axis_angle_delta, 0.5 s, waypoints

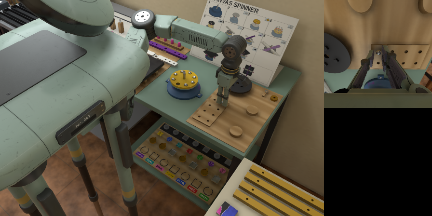R 605 -225 34, 0 0 -100, -100 0 0, 20. Base. Camera -212 -548 836, 55 44 -71, 61 -79 -1

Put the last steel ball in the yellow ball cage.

position: 0.0 0.0 -0.4; gripper: 1.2
base: 0.0 0.0 0.0
